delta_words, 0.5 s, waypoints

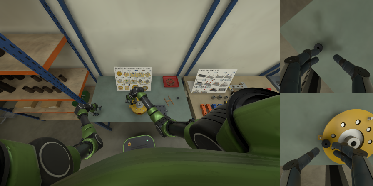R -85 888 394, 0 100 0, 100 0 9, 32, tips 0 -25 145, 12 23 146, -12 24 147. L -438 949 318, 1 100 0, 60 -1 80, 35, tips 0 26 145, 12 -25 147, -12 -26 147. Base. Head -11 60. Camera 1828, 0 87 50, 100 0 0

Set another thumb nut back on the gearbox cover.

R up 1 open 2t500500500i500503500m500501500 L left 20 down 9 near 16 ccw 3 tipleft 1 close 1t500500500i500500500m500500500 B500500500
